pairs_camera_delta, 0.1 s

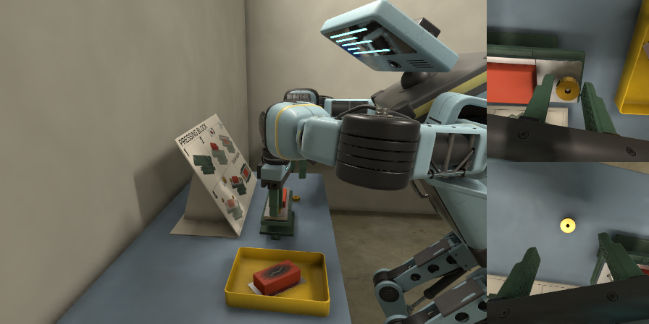R 171 27 973, 3 95 30, 24 28 -93, 72. L 82 114 759, 2 96 30, -33 29 -90, 34. Base. Camera 1229, -3 -95 -30

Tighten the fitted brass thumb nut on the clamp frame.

R: position x=+0 y=+0 z=+0 | L: rotation rx=-0.9 ry=-25.8 rz=-8.1 | base forward=+0 left=+0 turn_left=+0.0
